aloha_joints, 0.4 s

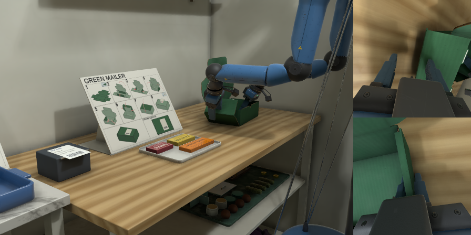R joints -10 -2 85 -3 -54 7, 516 -152 847, 48 4 -87, 7 -100 0, 14. L joints 9 1 90 31 -81 -4, 489 170 896, 25 -47 -85, 7 -86 50, 60. Torso joints 816. Base. Camera -331 1520 1255, 59 -77 -24, -79 -61 0
[0.164, 0.009, 1.573, 0.533, -1.407, -0.062, 0.64, -0.167, -0.036, 1.486, -0.056, -0.946, 0.124, 0.14, 0.816, 0.000, 0.000, 0.000]

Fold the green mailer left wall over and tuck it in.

[0.045, -0.003, 1.530, 0.691, -1.259, -0.002, 0.64, -0.166, -0.039, 1.464, -0.066, -0.903, 0.134, 0.05, 0.815, 0.000, 0.000, 0.000]
